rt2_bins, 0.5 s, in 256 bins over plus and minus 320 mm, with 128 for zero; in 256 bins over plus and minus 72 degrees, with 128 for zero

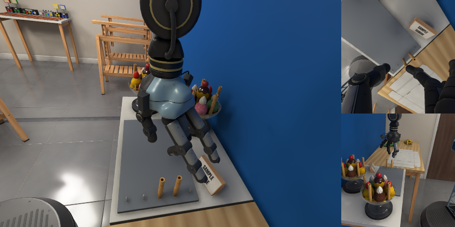R 643 -184 178, 3 -6 -100, 40 -91 7, 40, tips 0 -33 176, 30 124 157, 0 31 178, -30 125 157. Camera 508 -415 462, 44 68 -59, 88 -46 12

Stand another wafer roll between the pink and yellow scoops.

0 124 112 115 129 128 124 188 128 128 128 128 128 128 128 128 128 128 128 128
